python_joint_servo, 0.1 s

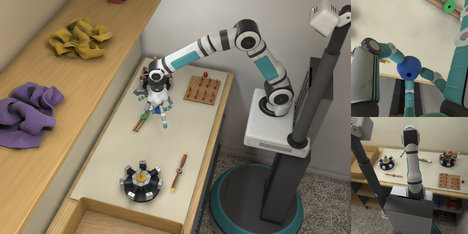R joints -17 26 96 0 58 145, 592 159 213, 0 0 -100, -62 -78 0, 39, tips 0 -27 133, 109 -36 132, 16 22 133, -16 23 133, -110 -36 131. Torso joints 729. Base. Camera 178 1287 1487, 19 -65 -74, -96 -28 0
arm.servo_j([-0.290, 0.453, 1.673, -0.003, 1.015, 2.534])
arm.gripper.move(0.039)
arm.move_thumb(0.000, -0.027, 0.133)
arm.move_index(0.109, -0.036, 0.132)
arm.move_middle(0.016, 0.022, 0.133)
arm.move_ring(-0.016, 0.023, 0.133)
arm.move_little(-0.110, -0.036, 0.131)
torso.move(0.729)
base.move(0.000, 0.000, 0.000)

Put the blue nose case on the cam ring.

arm.servo_j([-0.358, 0.478, 1.634, -0.004, 1.023, 2.596])
arm.gripper.move(0.025)
arm.move_thumb(0.000, -0.024, 0.131)
arm.move_middle(0.014, 0.020, 0.131)
arm.move_ring(-0.014, 0.020, 0.131)
arm.move_little(-0.111, -0.035, 0.131)
